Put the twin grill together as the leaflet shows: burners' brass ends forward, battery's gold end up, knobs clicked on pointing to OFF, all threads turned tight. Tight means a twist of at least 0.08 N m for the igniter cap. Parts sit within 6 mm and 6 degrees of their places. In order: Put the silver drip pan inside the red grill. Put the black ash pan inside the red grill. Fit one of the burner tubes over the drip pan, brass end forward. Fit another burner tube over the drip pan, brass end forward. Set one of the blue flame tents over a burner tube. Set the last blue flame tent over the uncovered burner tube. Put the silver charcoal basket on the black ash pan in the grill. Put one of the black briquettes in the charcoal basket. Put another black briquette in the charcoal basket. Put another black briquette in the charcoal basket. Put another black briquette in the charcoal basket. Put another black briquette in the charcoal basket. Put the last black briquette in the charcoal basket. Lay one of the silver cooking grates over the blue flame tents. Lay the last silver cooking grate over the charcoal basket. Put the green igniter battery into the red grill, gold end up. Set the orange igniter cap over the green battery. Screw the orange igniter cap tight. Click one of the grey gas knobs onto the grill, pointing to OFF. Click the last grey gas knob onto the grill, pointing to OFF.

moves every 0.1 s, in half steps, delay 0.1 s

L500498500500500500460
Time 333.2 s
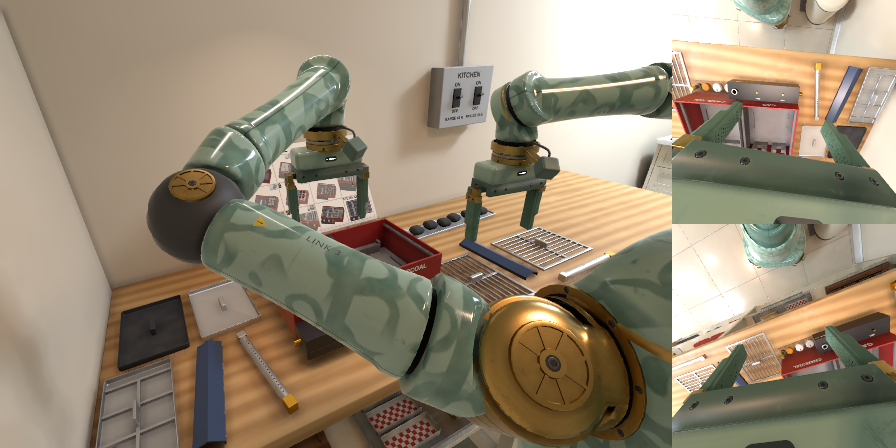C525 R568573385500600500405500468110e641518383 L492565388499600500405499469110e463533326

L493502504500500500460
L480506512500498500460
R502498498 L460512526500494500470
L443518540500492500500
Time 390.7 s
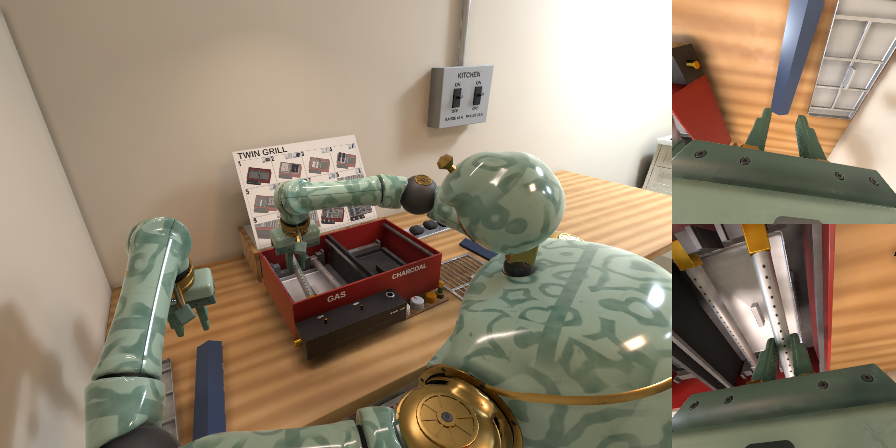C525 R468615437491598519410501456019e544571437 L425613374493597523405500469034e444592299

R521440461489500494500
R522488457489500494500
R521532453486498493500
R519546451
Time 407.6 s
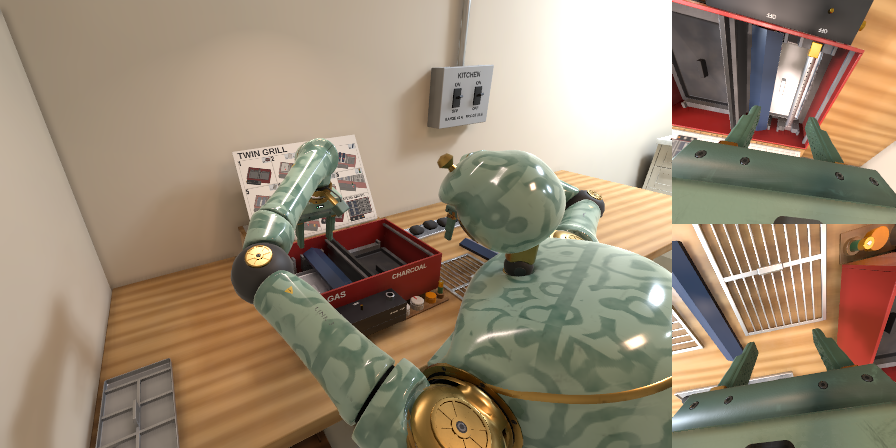C525 R592624479492599513412499452077e660597450 L478598425491598518411500455063e463571352

R615528542509500504500 L447502380487500495500
R608526539509498502500e542560434 L448500376487500495500
R594522532509498502500 L451500377489500494500
R571518527507500503500 L449502378489498494500e464504395
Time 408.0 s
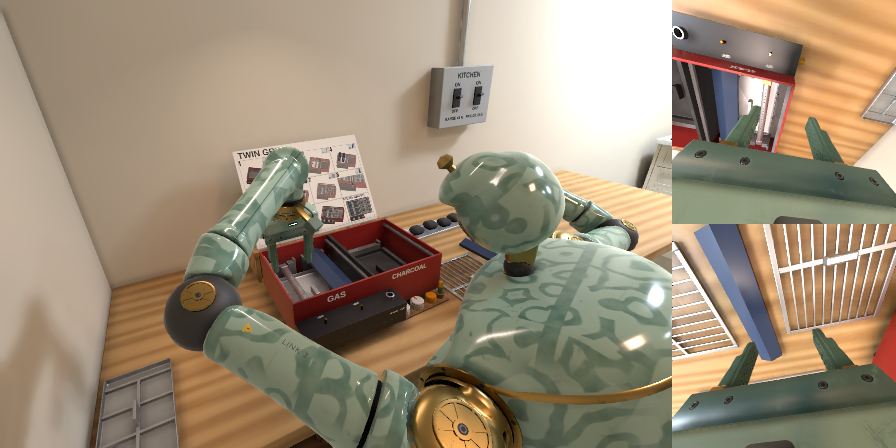C525 R615629487488598519413499452077e670610435 L467598399495599511410500456063e452570329

R547514519 L447504378489498494500e472502393
R525506511504500499500 L447506380487500496500e488490388
R511500504 L449508380487500496500e496492391
L459524398491500496500e499506404
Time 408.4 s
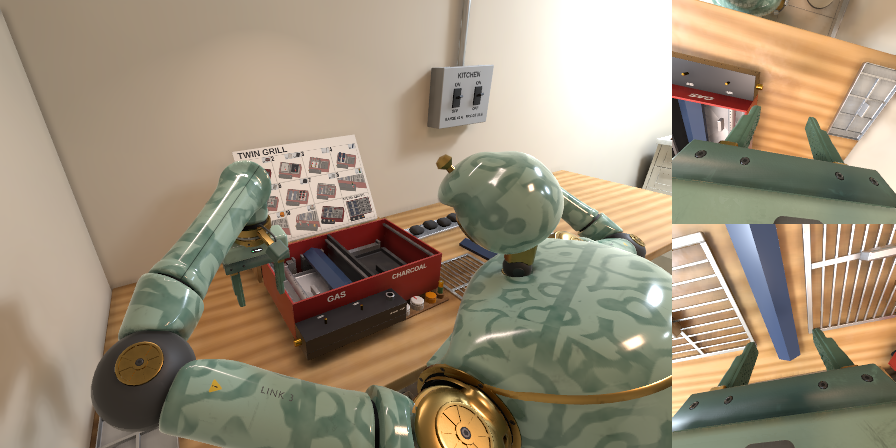C525 R622631490487597521412499452077e671614432 L456599373498600504411500455063e448570304

L472548432493500495500
R500500500 L486554462
L495540485
L499520496
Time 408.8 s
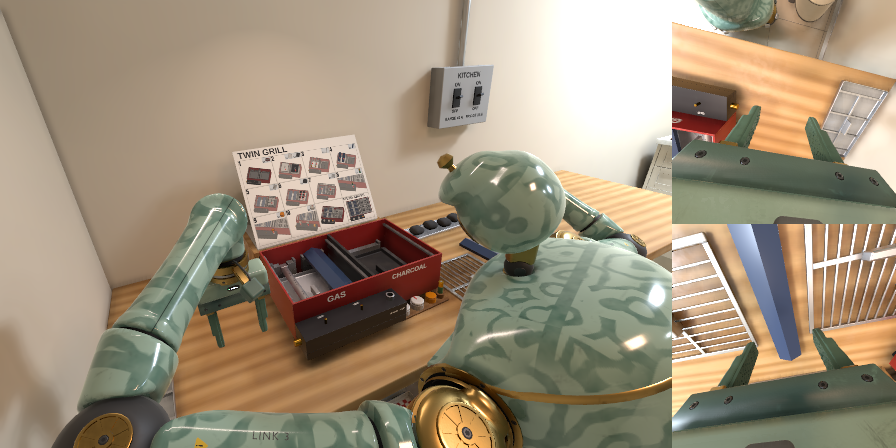C525 R622631490488597521412499452077e671614432 L452609363500600501411500455063e447575294

hold
hold
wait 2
R504512499
R508528498
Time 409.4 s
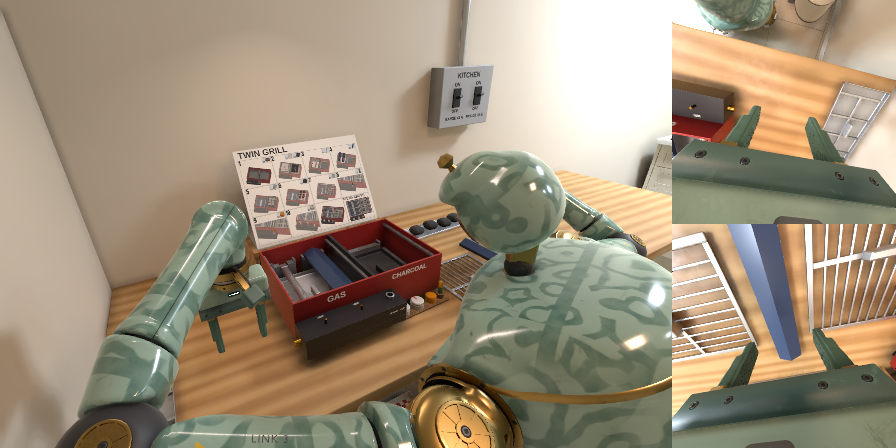C525 R622632490488597521412500452077e671614431 L452610363500600500411500455063e447576294

R509546496
R509560496
R506558501
R501550504
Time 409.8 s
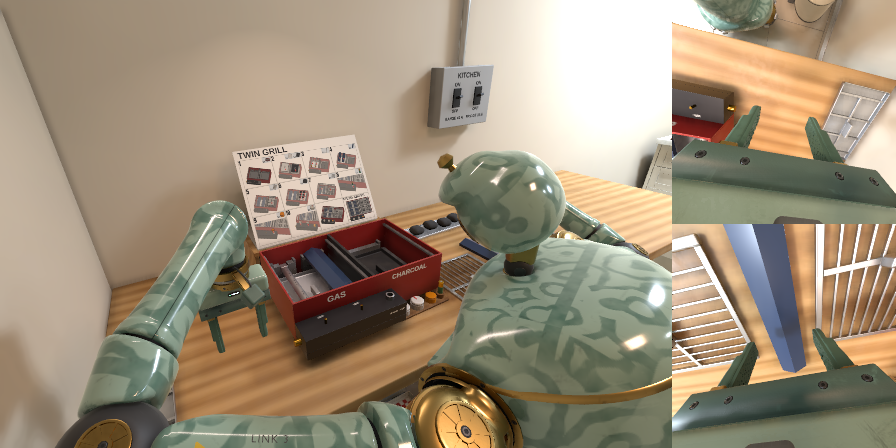C525 R624643490488597521412499452077e671621427 L452610363500600500411500455063e447576294

R498536502
R500524500 L500500498
R500512500
R500504500500500500460
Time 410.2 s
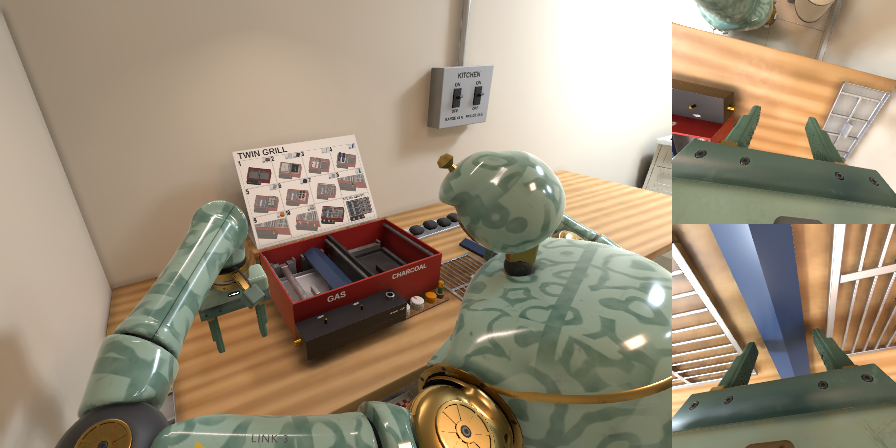C525 R624650491488597521412500452077e671624425 L452610363500600500411500455063e447576294

R500500500500500500460
R502500500500500500460
R502500500500500500490
R502500498500500498490
